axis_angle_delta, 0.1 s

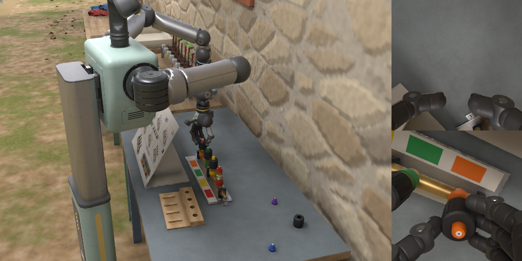R 423 88 116, 0 -2 -100, -27 96 -2, 31, tips 0 -23 145, 23 18 146, 0 26 147, -23 19 146. L 560 345 198, 1 0 -100, 63 -77 1, 20, tips 0 20 129, 23 -102 129, 0 -18 130, -23 -102 129. Base. Camera -346 -1374 1006, 40 80 -45, 89 -45 0

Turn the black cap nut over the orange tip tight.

right position: -0.2 0.1 0.0; rotation: 0.01 0.00 -1.00 26.6; gripper: 1.6; thumb: 0.0 0.7 -0.2; index: 0.0 0.0 0.0; middle: 0.0 -0.5 -0.1; ring: 0.0 0.1 0.0
left position: 0.0 0.0 0.0; rotation: 0.99 -0.13 -0.10 0.1; gripper: 2.0; thumb: 0.0 0.0 0.0; index: 0.0 0.0 0.0; middle: 0.0 0.0 0.0; ring: 0.0 0.0 0.0
base: 0.0 0.0 0.0
